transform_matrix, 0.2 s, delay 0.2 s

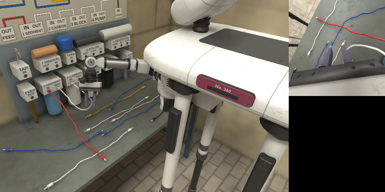R 671 118 174, -29 33 -90, 75 66 0, 28. Base. Camera -154 637 855, 54 -63 -55, -74 -67 3
matrix: -0.594 0.752 -0.288 0.671 0.676 0.660 0.329 0.118 0.437 0.001 -0.900 0.174; gripper: 0.028
base: 0.000 0.000 0.000

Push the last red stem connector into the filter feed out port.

matrix: -0.883 0.207 -0.421 0.618 0.187 0.978 0.089 0.092 0.430 0.000 -0.903 0.155
